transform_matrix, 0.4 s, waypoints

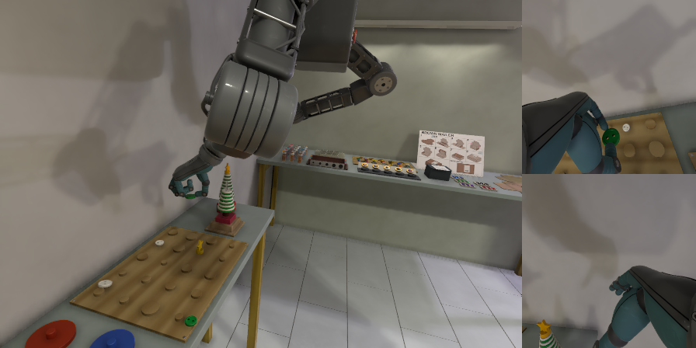R 259 -303 266, 31 52 -79, 95 -20 24, 96, tips 15 -12 123, 21 106 124, 4 106 125, -13 107 122. L 283 157 169, 2 -14 -99, -93 -38 3, 13, tips 17 -28 107, 17 -67 108, 6 -45 62, -10 -43 56. Base. Camera -83 799 479, 24 -92 -30, -96 -27 7
right matrix: 0.035 0.950 0.309 0.259 0.827 -0.201 0.524 -0.303 0.560 0.238 -0.793 0.266; gripper: 0.096; thumb: 0.015 -0.012 0.123; index: 0.021 0.106 0.124; middle: 0.004 0.106 0.125; ring: -0.013 0.107 0.122
left matrix: 0.378 -0.925 0.019 0.283 -0.916 -0.377 -0.135 0.157 0.132 0.034 -0.991 0.169; gripper: 0.013; thumb: 0.017 -0.028 0.107; index: 0.017 -0.067 0.108; middle: 0.006 -0.045 0.062; ring: -0.010 -0.043 0.056
base: 0.000 0.000 0.000

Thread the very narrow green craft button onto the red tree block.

right matrix: 0.035 0.950 0.309 0.259 0.827 -0.201 0.524 -0.304 0.560 0.237 -0.794 0.266
left matrix: 0.160 -0.987 0.003 0.259 -0.970 -0.157 -0.185 0.050 0.183 0.027 -0.983 0.187; gripper: 0.000; thumb: 0.017 -0.033 0.105; index: 0.018 -0.062 0.106
